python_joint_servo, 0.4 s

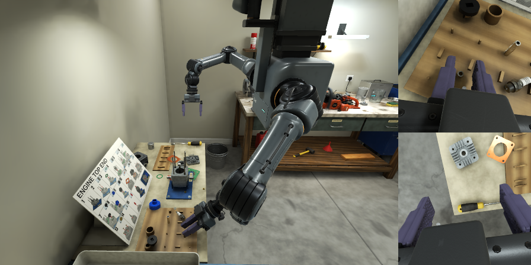R joints 124 71 -128 120 -69 17 48, 399 -324 301, 0 27 -96, 100 0 0, 94. L joints 60 44 -145 108 72 -67 75, 407 299 54, 78 20 -59, 25 -97 0, 27. Torso joints 722. Base. Camera 354 830 772, 0 -89 -46, -100 0 0
right.servo_j([2.165, 1.240, -2.233, 2.089, -1.201, 0.299, 0.843])
right.gripper.move(0.094)
left.servo_j([1.039, 0.773, -2.531, 1.883, 1.252, -1.163, 1.309])
left.gripper.move(0.027)
torso.move(0.722)
base.move(0.000, 0.000, 0.000)

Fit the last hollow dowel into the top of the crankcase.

right.servo_j([2.166, 1.240, -2.233, 2.090, -1.202, 0.299, 0.843])
left.servo_j([1.015, 0.776, -2.509, 1.862, 1.236, -1.151, 1.317])
